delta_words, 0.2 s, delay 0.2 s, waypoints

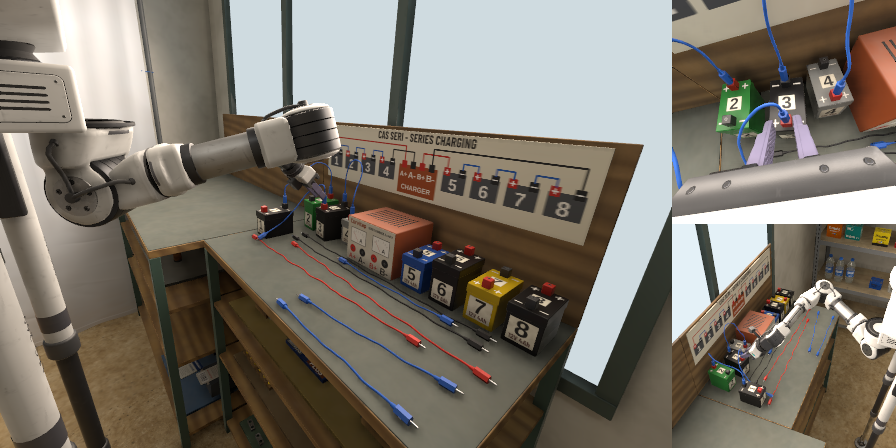R -47 250 992, 55 71 44, 62 0 -78, 25. Base. Camera 410, 1 33 94, 100 -4 0

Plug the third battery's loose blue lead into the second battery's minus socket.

R left 103 up 40 near 39 tipnear 11 cw 6 tipleft 16 B499500500
